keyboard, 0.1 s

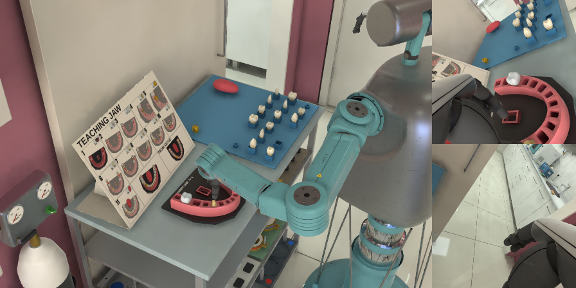R 546 861 1689, 0 100 0, -51 0 86, 96, tips 15 -12 123, 21 106 124, 4 106 125. L 1 1035 1087, 1 100 1, 13 1 -99, 24, tips 15 -19 124, 15 -74 125, 6 -44 71. Base. Camera 1133, 0 63 78, 100 -1 0

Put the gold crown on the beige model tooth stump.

L> a1 r3 w17 q2 x1 thumb 0 -1 0 middle 0 0 1
